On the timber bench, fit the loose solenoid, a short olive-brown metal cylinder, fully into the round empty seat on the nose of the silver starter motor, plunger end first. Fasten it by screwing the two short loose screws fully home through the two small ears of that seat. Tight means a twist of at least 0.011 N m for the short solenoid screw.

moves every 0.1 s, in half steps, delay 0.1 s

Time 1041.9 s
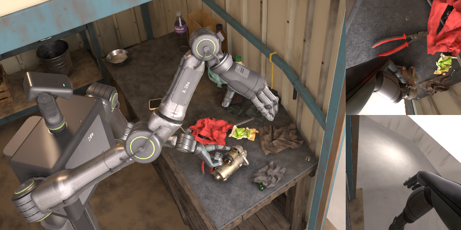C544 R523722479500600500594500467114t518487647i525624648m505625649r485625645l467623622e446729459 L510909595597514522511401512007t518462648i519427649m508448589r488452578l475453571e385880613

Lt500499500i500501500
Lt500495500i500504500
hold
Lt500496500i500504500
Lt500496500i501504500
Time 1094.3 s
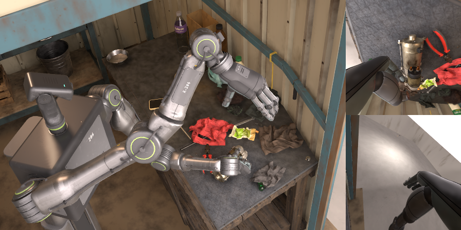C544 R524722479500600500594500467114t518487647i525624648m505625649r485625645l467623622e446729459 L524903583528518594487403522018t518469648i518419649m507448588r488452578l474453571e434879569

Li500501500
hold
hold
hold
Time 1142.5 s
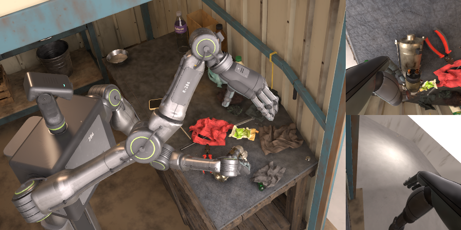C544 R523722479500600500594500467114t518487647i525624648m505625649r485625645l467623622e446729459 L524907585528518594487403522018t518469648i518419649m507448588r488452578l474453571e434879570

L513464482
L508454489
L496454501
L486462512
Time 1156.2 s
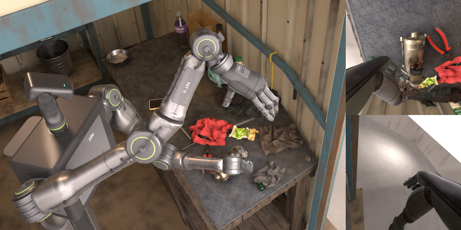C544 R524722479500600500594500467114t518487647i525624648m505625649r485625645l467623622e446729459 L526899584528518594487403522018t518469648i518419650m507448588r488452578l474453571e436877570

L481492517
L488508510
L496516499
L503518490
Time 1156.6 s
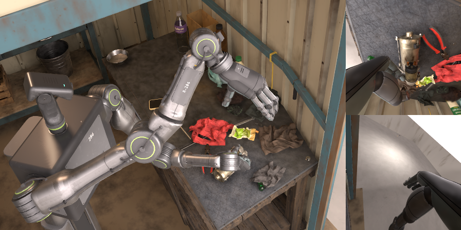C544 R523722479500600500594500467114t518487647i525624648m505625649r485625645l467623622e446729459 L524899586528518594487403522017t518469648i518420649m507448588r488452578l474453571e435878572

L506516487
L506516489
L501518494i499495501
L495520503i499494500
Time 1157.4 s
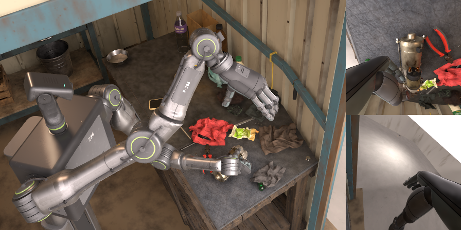C544 R523722479500600500594500467114t518487647i525624648m505625649r485625645l467623622e446729459 L524906586528518594487403522019t518469648i518417649m507448588r488452578l474453571e433879571

L503504492
L513492484
L515476480
L513462484
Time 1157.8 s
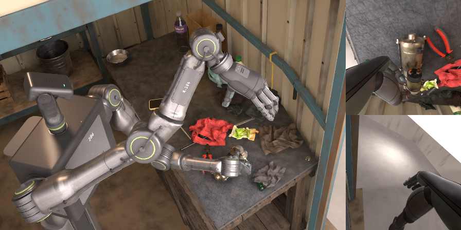C544 R524722479500600500594500467114t518487647i525624648m505625649r485625645l467623622e446729459 L525906585528518594487403522018t518469648i518419649m507448588r488452578l474453571e435878570

L506454489
L496456501
L486462510
L481476517
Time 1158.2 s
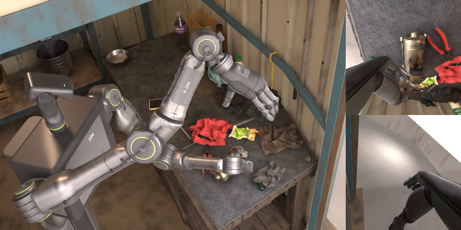C544 R524722479500600500594500467114t518487647i525624648m505625649r485625645l467623622e446729459 L526899584528518594487403522018t518469648i518419649m507448588r488452578l474453571e436877570

L481492519
L488508510
L496516499
L503518490
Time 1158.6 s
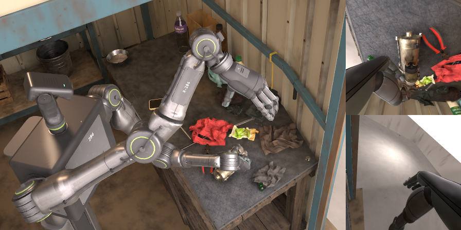C544 R523722479500600500594500467114t518487647i525624648m505625649r485625645l467623622e446729459 L524899586528518594487403522017t518469648i518420649m507448588r488452578l474453571e435878572

L508516487
L506516489
L501518494i499495501
L496520501i499495501
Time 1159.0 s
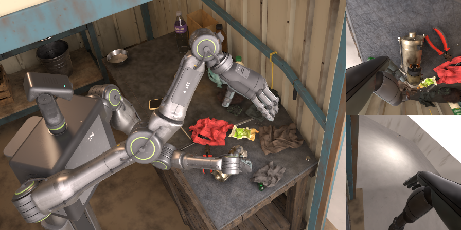C544 R524722478500600500594500467114t518487647i525624648m505625649r485625645l467623622e446729459 L525903584528518594487403522017t518469648i518421649m507448588r488452578l474453571e435878570

L491520509
L486518510
L486514510i500500501
L493508503i500501500
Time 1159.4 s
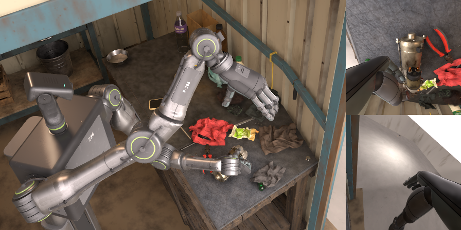C544 R523722479500600500594500467114t518487647i525624648m505625649r485625645l467623622e446729459 L524906586528518594487403522019t518469648i517417650m507448588r488452578l474453571e433879571

L503504494
L510492485i500502499
L515478480
L513464482
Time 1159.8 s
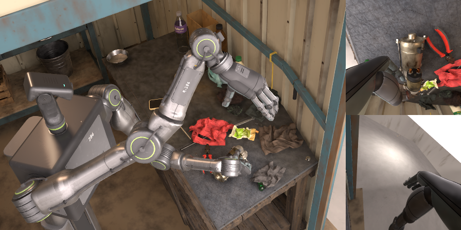C544 R524722479500600500594500467114t518487647i525624648m505625649r485625645l467623622e446729459 L525906585528518594487403522018t518469648i518419649m507448588r488452578l474453571e435878570

L508454489
L496456499
L486462510
L481476517
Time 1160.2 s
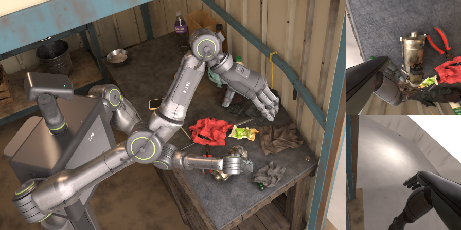C544 R524722479500600500594500467114t518487647i525624648m505625649r485625645l467623622e446729459 L526899584528518594487403522018t518469648i518419649m507448588r488452578l474453571e436877570

L481490519
L488506510
L496516499
L503518490
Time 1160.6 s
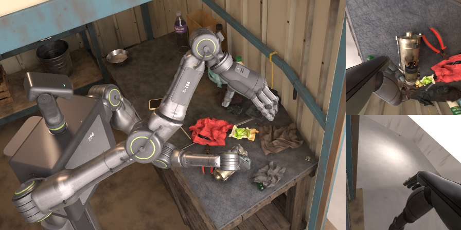C544 R523722479500600500594500467114t518487647i525624648m505625649r485625645l467623622e446729459 L524899586528518594487403522017t518469648i518420649m507448588r488452578l474453571e435878572

L508516487
L506516489i499496501
L501518494i499495501
L496520501i500495501
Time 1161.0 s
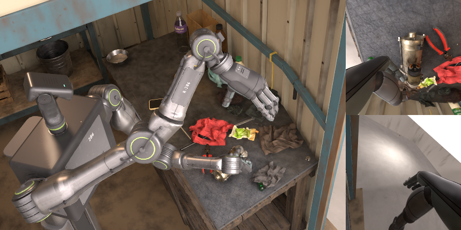C544 R524722478500600500594500467114t518487647i525624648m505625649r485625645l467623622e446729459 L525903584528518594487403522017t518469648i518420649m507448588r488452578l474453571e435878570

L489520506
L486518510
L486514510i500501500
L493508503
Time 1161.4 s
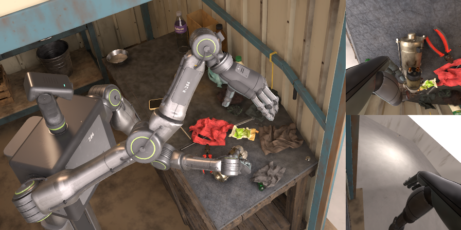C544 R523722479500600500594500467114t518487647i525624648m505625649r485625645l467623622e446729459 L524906586528518594487403522019t518469648i518418650m507448588r488452578l474453571e433879571

L503504494i500502500
L512492486
L515480480
L513478484
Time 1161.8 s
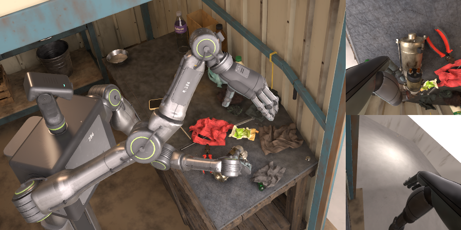C544 R524722479500600500594500467114t518487647i525624648m505625649r485625645l467623622e446729459 L525906585528518594487403522018t518469648i518419650m507448588r488452578l474453571e435878570

hold
hold
hold
hold
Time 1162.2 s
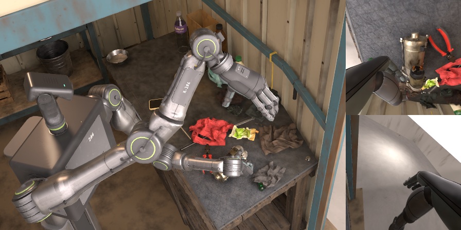C544 R523722479500600500594500467114t518487647i525624648m505625649r485625645l467623622e446729459 L526904584528518594487403522018t518469648i518419650m507448588r488452578l474453571e436878569

hold
L498482498
L498468498
L493458503
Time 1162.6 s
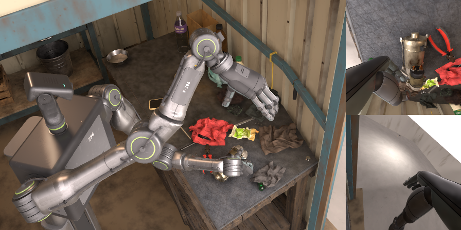C544 R524722479500600500594500467114t518487647i525624648m505625649r485625645l467623622e446729459 L526903583528518594487403522018t518469648i518419650m507448588r488452578l474453571e437877569

L486462510
L479476517
L479492519
L486506510
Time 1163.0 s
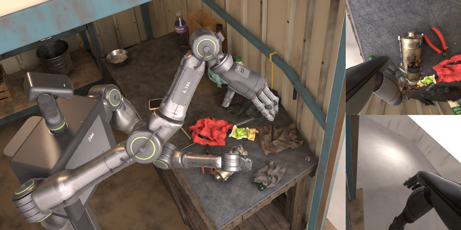C544 R523722479500600500594500467114t518487647i525624648m505625649r485625645l467623622e446729459 L524898586528518594487403522018t518469648i518419650m507448588r488452578l474453571e435878572

L496516499
L505518491
L508516487
L508516489i499495500
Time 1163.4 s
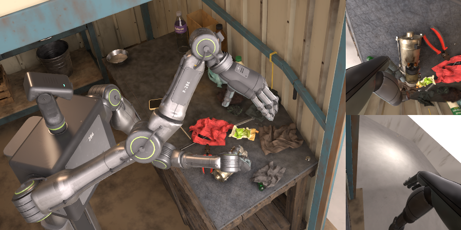C544 R523722479500600500594500467114t518487647i525624648m505625649r485625645l467623622e446729459 L525901586528517594487403522015t518469648i519425648m507448588r488452578l474453571e435878571

L503518492i498492501
L496520501i498493501
L489520508i499495501
L484518512
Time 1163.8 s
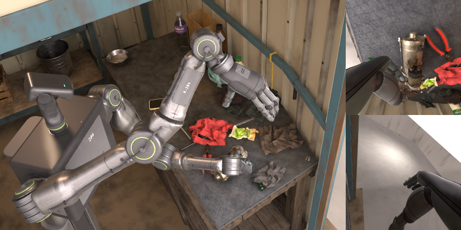C544 R524722479500600500594500467114t518487647i525624648m505625649r485625645l467623622e446729459 L525904585528518594487403522018t518469648i517418650m507448588r488452578l474453571e435878571

L486514510i500501500
L494510501
L503504492i500502499
L511492483
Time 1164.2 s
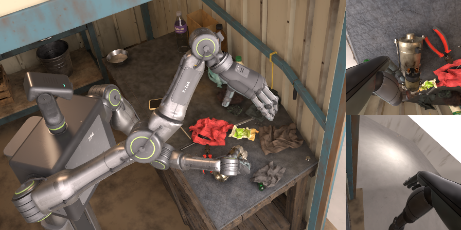C544 R523722479500600500594500467114t518487647i525624648m505625649r485625645l467623622e446729459 L524907586528518594487403522018t518469648i518419649m507448588r488452578l474453571e433879571

L515478480i500501500
L513464484
L508456489
L496454501
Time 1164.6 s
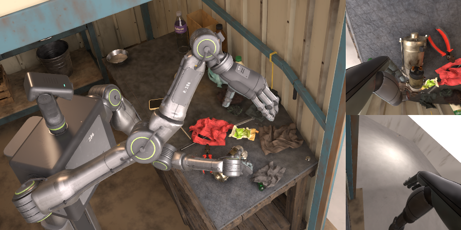C544 R524722479500600500594500467114t518487647i525624648m505625649r485625645l467623622e446729459 L526903583528518594487403522018t518469648i518419649m507448588r488452578l474453571e436878569

L486460510
L481476517
L481492519
L488508510
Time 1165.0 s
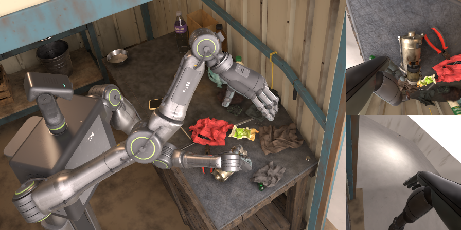C544 R523722479500600500594500467114t518487647i525624648m505625649r485625645l467623622e446729459 L524898586528518594487403522018t518469648i518419649m507448588r488452578l474453571e435878572

L496516499
L503518490
L508516487
L506516489i499495500
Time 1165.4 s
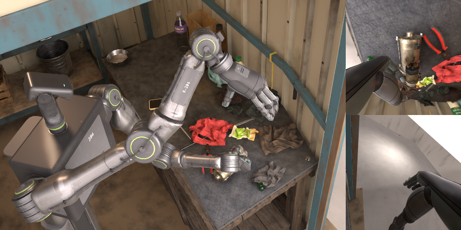C544 R523722479500600500594500467114t518487647i525624648m505625649r485625645l467623622e446729459 L525901586528518594487403522015t518469648i518425648m507448588r488452578l474453571e435878571

L501518492i499493501
L496520501i499494501
L491520507i500496501
L486518512
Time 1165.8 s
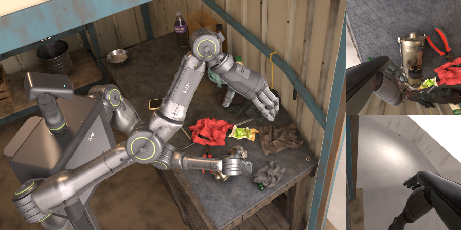C544 R524722479500600500594500467114t518487647i525624648m505625649r485625645l467623622e446729459 L525905585528518594487403522018t518469648i518418650m507448588r488452578l474453571e435878570

L486514510i500501500
L493508503
L503504494
L510492485i500501500
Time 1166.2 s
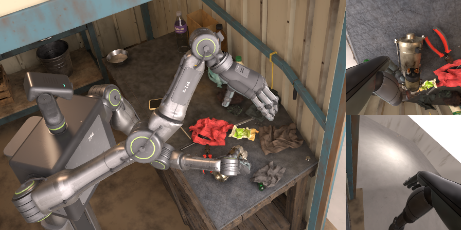C544 R523722479500600500594500467114t518487647i525624648m505625649r485625645l467623622e446729459 L524907586528518594487403522018t518469648i518418650m507448588r488452578l474453571e433879571

L515478480
L513464482
L508454489
L496456501
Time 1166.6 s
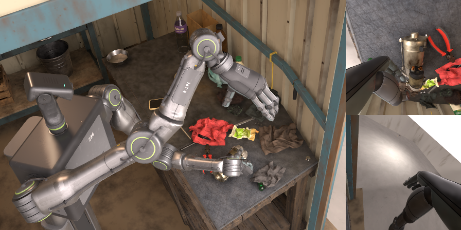C544 R524722479500600500594500467114t518487647i525624648m505625649r485625645l467623622e446729459 L526903583528518594487403522018t518469648i518419650m507448588r488452578l474453571e436877569

L486460510
L481476517
L481492517
L486508510
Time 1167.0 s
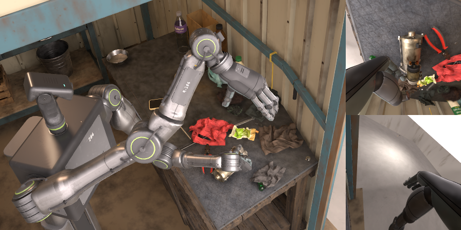C544 R523722479500600500594500467114t518487647i525624648m505625649r485625645l467623622e446729459 L524898586528518594487403522018t518469648i518419650m507448588r488452578l474453571e435878572

L496516499
L503518490
L508516487
L506516489
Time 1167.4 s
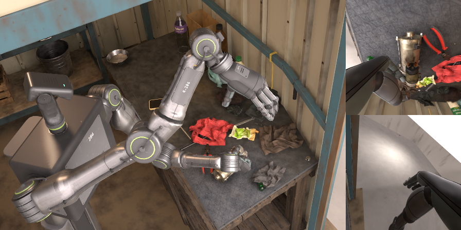C544 R523722479500600500594500467114t518487647i525624648m505625649r485625645l467623622e446729459 L525901586528518594487403522015t518469648i519425648m507448588r488452578l474453571e435878571

L503518492i499493501
L496520501i499494500
L489520508i499494500
L486518512i499497500
